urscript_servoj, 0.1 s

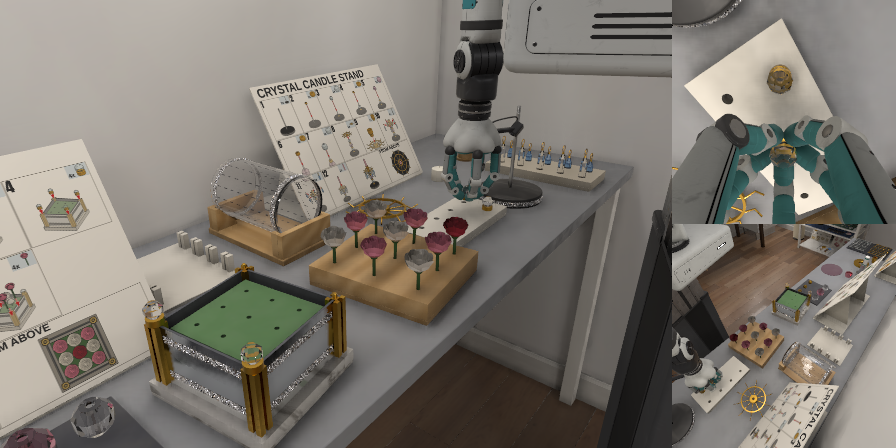R joints 53 54 128 -1 -2 -130, 260 -268 66, 0 0 -100, 21 98 0, 14, tips 0 -15 145, 13 -5 145, 9 12 145, -9 13 145, -14 -5 146. Torso joints 879. Base. Camera 109 699 431, 38 -83 -41, -91 -40 -3
servoj([0.9290, 0.9413, 2.2331, -0.0169, -0.0314, -2.2690])
rq_move(232)
set_thumb([0.000, -0.015, 0.145])
set_index([0.013, -0.005, 0.145])
set_middle([0.009, 0.012, 0.145])
set_ring([-0.009, 0.013, 0.145])
set_little([-0.014, -0.005, 0.146])
set_torso([0.879])
set_base([0.000, 0.000, 0.0000])

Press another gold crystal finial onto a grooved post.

servoj([0.8062, 0.8672, 2.3184, 0.0977, -0.0476, -2.2781])
rq_move(255)
set_thumb([0.000, -0.003, 0.138])
set_index([-0.004, 0.002, 0.134])
set_middle([-0.002, -0.003, 0.134])
set_ring([0.001, -0.003, 0.134])
set_little([0.004, 0.001, 0.133])
set_base([0.000, 0.000, 0.0001])
